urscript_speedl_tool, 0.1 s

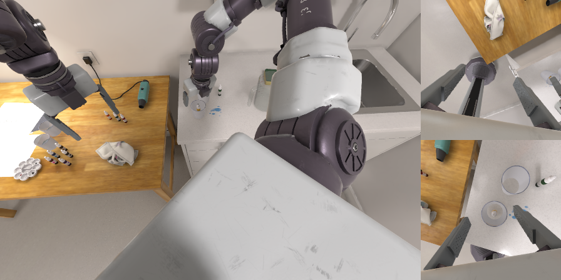R -57 516 505, -18 94 28, 84 -1 54, 91. L -309 365 271, 0 100 0, 66 0 75, 104. Camera 626, 0 86 51, 100 0 0

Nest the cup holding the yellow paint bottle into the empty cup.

speedl(in_tool([-0.007, 0.001, 0.009, 0.00, 0.00, 0.00]), a=5) # right
rq_move(31) # right
speedl(in_tool([0.000, 0.000, 0.000, 0.00, 0.00, 0.00]), a=5) # left
rq_move(0) # left
